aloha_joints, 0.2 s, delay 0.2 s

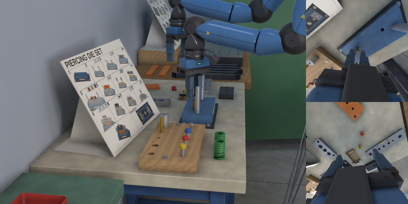R joints 3 28 75 0 -103 22, 601 -239 157, 0 0 -100, -41 -91 0, 94. L joints -17 13 87 1 -99 -32, 498 89 94, 1 -1 -100, -75 -66 0, 22. Torso joints 835. Base. Camera 341 1611 513, 18 -94 -28, -98 -19 -1
[-0.289, 0.221, 1.510, 0.009, -1.722, -0.563, 0.23, 0.045, 0.491, 1.301, -0.002, -1.793, 0.380, 1.00, 0.835, 0.000, 0.000, 0.000]

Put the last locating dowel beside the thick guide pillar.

[-0.190, 0.306, 1.530, -0.001, -1.834, -0.502, 0.38, 0.044, 0.491, 1.300, -0.002, -1.793, 0.380, 1.00, 0.835, 0.000, 0.000, 0.000]
